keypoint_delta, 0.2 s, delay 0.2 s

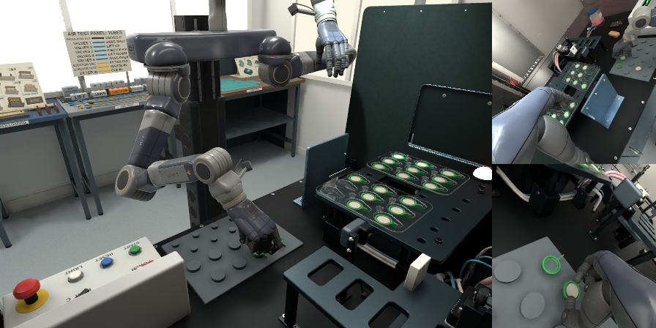R 29 504 551, 0 100 0, 85 0 -52, 15, tips 18 25 108, 18 66 108, 7 45 64, -10 42 57, -22 41 52. L 244 148 966, 0 100 0, -16 0 99, 96, tips 15 12 123, 21 -106 124, 4 -106 125, -13 -107 122, -28 -104 102. Base. Camera 1323, 0 44 90, 100 0 0

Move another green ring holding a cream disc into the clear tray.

R500501500493499504507500496t499495500i499507499m500499509r501497506l500499506 L500500500 B500500500
